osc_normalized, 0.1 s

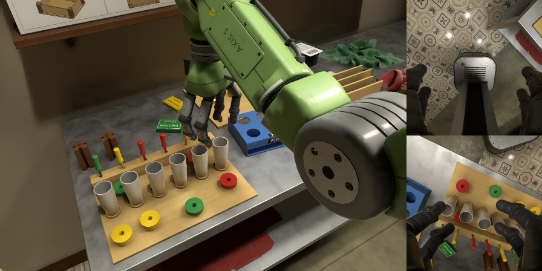R 355 -413 206, -1 0 -100, 25 97 0, 69, tips 18 -47 147, 18 38 147, -18 38 147, -18 -38 147. L 389 15 218, 0 0 -100, 0 -100 0, 126, tips 18 74 147, 18 -74 147, -18 -74 147, -18 74 147. Base. Camera 178 0 554, 34 -70 -63, -92 -39 -6

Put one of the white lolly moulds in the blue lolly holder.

[0.008, -0.044, -0.008, -0.003, 0.000, -0.035, 0.20, 0.000, 0.018, 0.000, 0.000, -0.022, 0.000, 0.000, -0.022, 0.000, 0.000, 0.022, 0.000, 0.000, 0.000, 0.000, 0.000, 0.000, 0.000, -1.00, 0.000, 0.000, 0.000, 0.000, 0.000, 0.000, 0.000, 0.000, 0.000, 0.000, 0.000, 0.000, 0.000, 0.000, 0.000]
